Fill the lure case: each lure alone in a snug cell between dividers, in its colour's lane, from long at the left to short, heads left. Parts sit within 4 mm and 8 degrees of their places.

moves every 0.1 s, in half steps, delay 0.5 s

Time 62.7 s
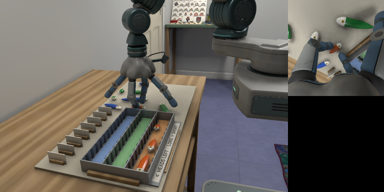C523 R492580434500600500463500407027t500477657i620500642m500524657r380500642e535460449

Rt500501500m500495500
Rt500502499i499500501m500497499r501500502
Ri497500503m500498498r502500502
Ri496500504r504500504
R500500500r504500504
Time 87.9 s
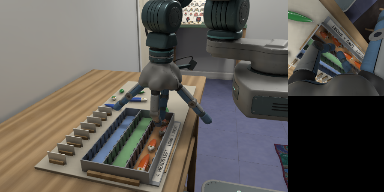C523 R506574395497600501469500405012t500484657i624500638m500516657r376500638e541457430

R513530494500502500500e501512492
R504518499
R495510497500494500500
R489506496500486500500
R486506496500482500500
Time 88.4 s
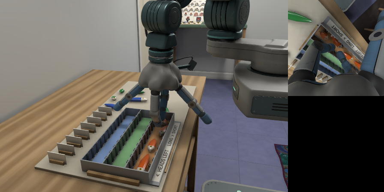C523 R507575395498600501468500405012t500484657i624500638m500516657r376500638e541457430

R486506496500482500500
R487506498500486500500t500499501
R490504498498490501500t500498501
R494502500
R497498500
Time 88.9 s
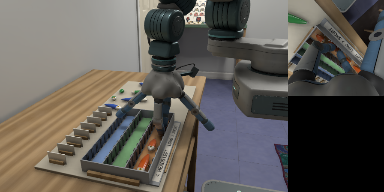C523 R508579394498600501470500405012t500485657i624500638m500516657r376500638e540459428

R500490500
R497480500
R488476502t500501500
R480478504
R484488503
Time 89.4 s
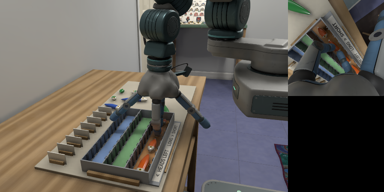C523 R505579393497600500482500402012t500484657i624500638m500516657r376500638e539460427

hold
hold
hold
R489494499
R469484497502502499500
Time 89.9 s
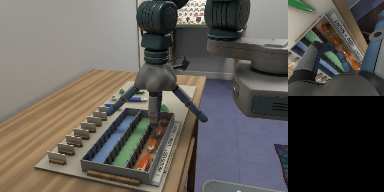C523 R503574393497600500482500402013t500484658i624500638m500516657r376500638e540458430

R440484493500504497500
R416490490500506497500
R394496490500508497500
R382500487499508498500
R378504485497510497500
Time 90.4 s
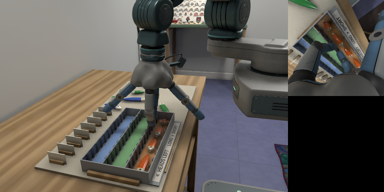C523 R501572393497600500483500402013t500484658i624500638m500516657r376500638e539458430

R379506487497510497500
R389512489499508498500
R403518490500506500500
R430518491500506500500
R455516493
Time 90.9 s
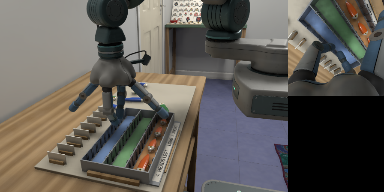C523 R478569391500600500477500403013t500484658i624500638m500516657r376500638e526464426

hold
R494504500
R500502500
hold
hold
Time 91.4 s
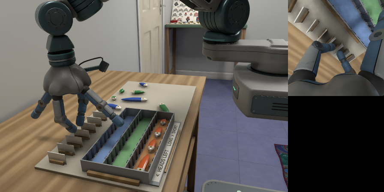C523 R452572388504600500470501405013t500484658i624500638m500516657r376500638e508479419

R501516489
R503530479
R503530482
R502520493t500506500m500496500
R500512500
R500510500t500506499m500495500
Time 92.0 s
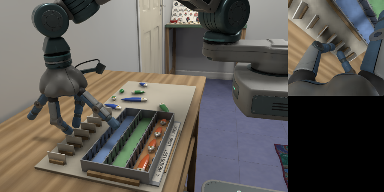C523 R449573387503600499470500405013t500484658i624500638m500516657r376500638e506480418

Rt500506499m500495500
Rt500504500m500495500
Rt500501500m500499500
Rt500501499i498500502m500498498r502500502
Ri497500503r503500503
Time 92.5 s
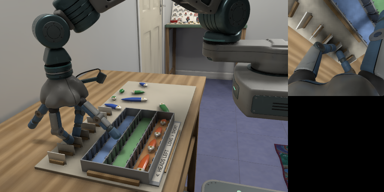C523 R450578384503600499470500405008t500487658i624500638m500514657r376500638e505483415

R500494500
R500478500t500501499
R503460500
R504446499
R517448496e523474512
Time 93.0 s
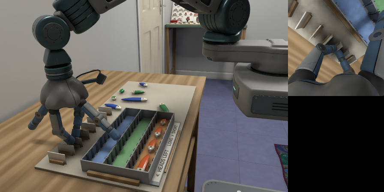C523 R450579384503600499470500405000t500492658i624500638m500511658r376500638e505483415

R542464488
R573484481
R599494472
R618500466
R625502465
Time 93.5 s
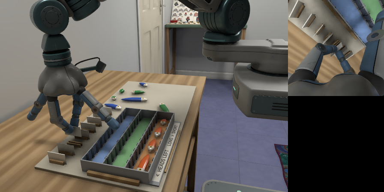C523 R450570384503600499470500405000t500492657i621500641m500511657r379500641e507479416

R621508466
R612516468
R592520475
R561520483
R533514490499500498500
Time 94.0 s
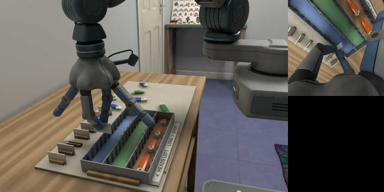C523 R474566377502600499470500405000t500492657i621500641m500511657r379500641e520469418

R513508497
hold
hold
R500502500
hold
